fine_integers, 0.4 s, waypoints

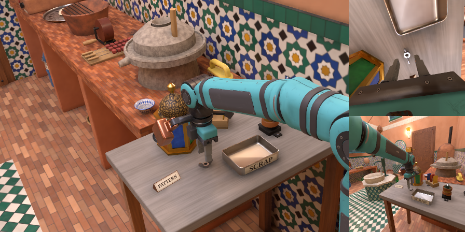R 616 -85 53, 0 0 -100, -95 31 0, 40. Camera -129 570 843, 67 -50 -54, -65 -75 -11
61618,-8504,5251,18457,-25409,-4,4038

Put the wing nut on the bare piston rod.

61592,-8590,1728,18457,-25405,-7,4038
